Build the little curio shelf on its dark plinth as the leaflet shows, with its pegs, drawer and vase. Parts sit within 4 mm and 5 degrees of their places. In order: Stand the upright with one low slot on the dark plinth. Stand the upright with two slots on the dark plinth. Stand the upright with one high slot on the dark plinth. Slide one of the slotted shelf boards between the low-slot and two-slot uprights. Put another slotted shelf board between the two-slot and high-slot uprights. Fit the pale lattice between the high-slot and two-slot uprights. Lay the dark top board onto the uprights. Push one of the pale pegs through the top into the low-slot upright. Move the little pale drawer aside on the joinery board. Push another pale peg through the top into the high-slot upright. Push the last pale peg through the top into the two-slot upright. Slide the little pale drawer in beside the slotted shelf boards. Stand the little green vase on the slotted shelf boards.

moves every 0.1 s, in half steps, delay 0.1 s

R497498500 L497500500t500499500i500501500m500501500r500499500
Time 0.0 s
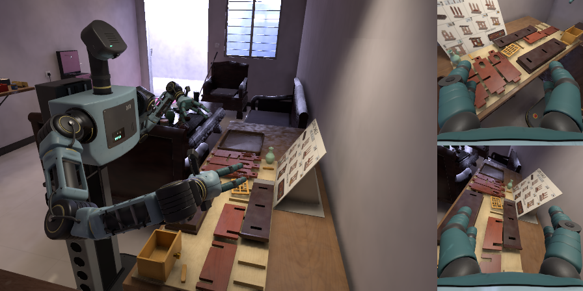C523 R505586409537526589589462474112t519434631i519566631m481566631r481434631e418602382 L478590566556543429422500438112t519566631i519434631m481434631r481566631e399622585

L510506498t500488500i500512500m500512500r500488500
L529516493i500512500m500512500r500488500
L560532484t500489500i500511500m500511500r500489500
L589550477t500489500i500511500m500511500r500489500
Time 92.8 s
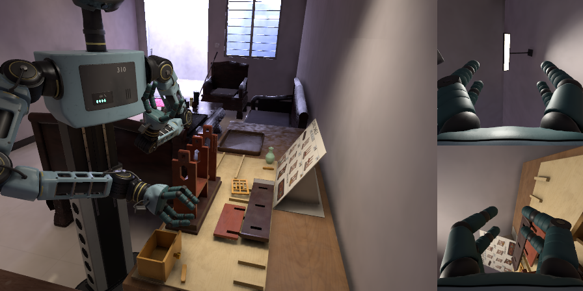C523 R486612407594521474476597491035t519474631i519525631m481526631r481475631e376571381 L460542473536409478588541474092t519554631i519446632m481446631r481554631e463590558

L504378498491492423500e601450487
L504386493494490422500e598442485
L505396488494486422500e592436483
L504408483495480424500e585432482
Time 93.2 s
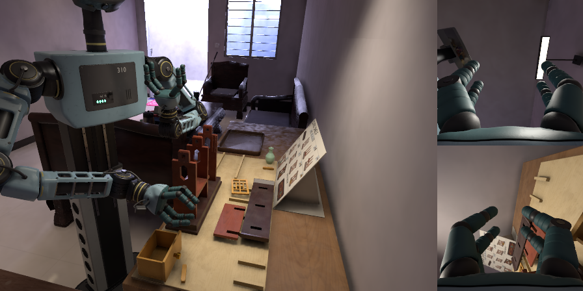C523 R486612407594521474476597491035t519474631i519525631m481526631r481475631e376571381 L460521473493402484597497477092t519554631i519446632m481446631r481554631e480582556

L505416478494476425500e581428481
L509426474496472427500e572426482
L514434470497470428500
L528450463496466429500
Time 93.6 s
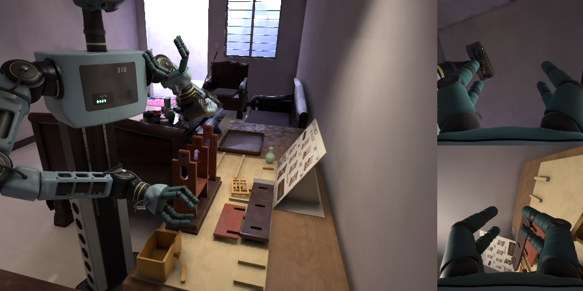C523 R486612407594521474476597491035t519474631i519525631m481526631r481475631e376571381 L461507469452414483588454489092t519554631i519446632m481446631r481554631e494571552

L540464455495462431500
L549478450495460434500
L557490446495460437500
L567508444498460439500
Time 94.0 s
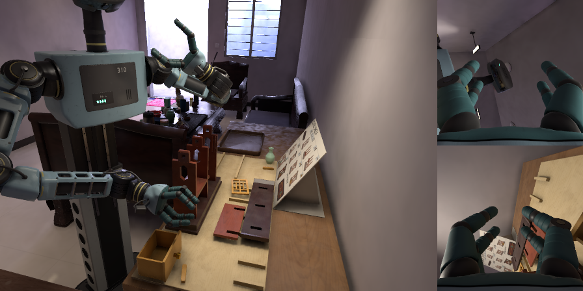C523 R486612407594521474476597491035t519474631i519525631m481526631r481475631e376571381 L466501461425439472561421507092t519554631i519446632m481446631r481554631e503559549

L577526444499460442500
L584542445502462444500e518456481
L589554446503464446500e515462481
L586568449506468445500e512468482
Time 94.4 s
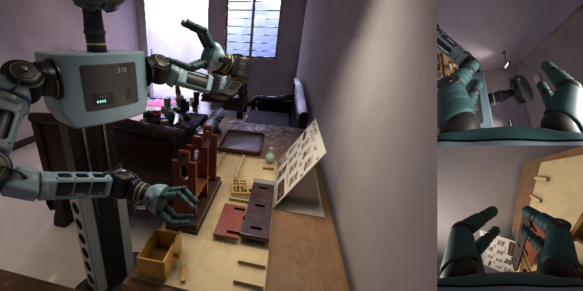C523 R486612407594521474476597491035t519474631i519525631m481526631r481475631e376571381 L479505451417467455527406519092t519554631i519446632m481446631r481554631e507550545

L584582455509472448500e510476482
L577598463512478451500
L574610470515482453500
L572618476518484453500
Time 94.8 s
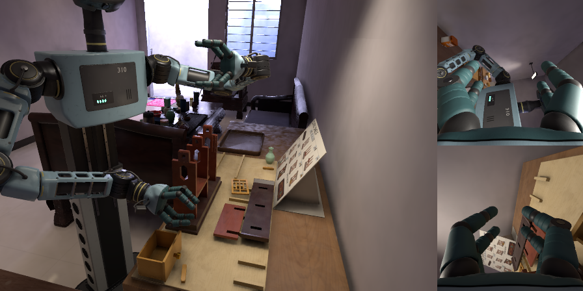C523 R486612407594521474476597491035t519474631i519525631m481526631r481475631e376571381 L494518443420495440494402517092t519554631i519446632m481446631r481554631e509546542

L569620479518486453500
L563624487520490454500
L555628496523494454500
L547632505523498454500
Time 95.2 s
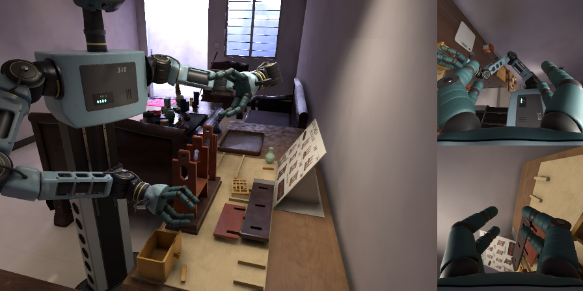C523 R486612407594521474476597491035t519474631i519525631m481526631r481475631e376571381 L507540439427522435467406505092t519554631i519446632m481446631r481554631e509545539

L541636510525502454500
L538638513525504454500e502500488
L539636516525506454500e501500486
L537634518524508452500e503500484
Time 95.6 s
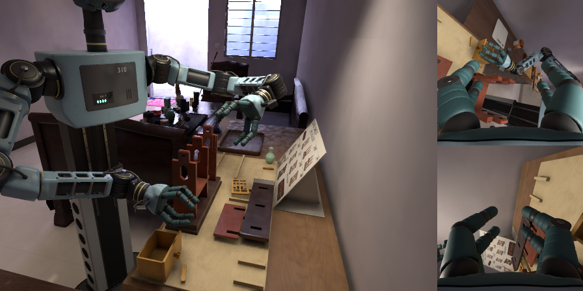C523 R486612407594521474476597491035t519474631i519525631m481526631r481475631e376571381 L516564440437549440443418493092t519554631i519446632m481446631r481554631e510546538

L535634521525512451500
L532632524525518448500
L531630525525522445500
L531626525524526442500
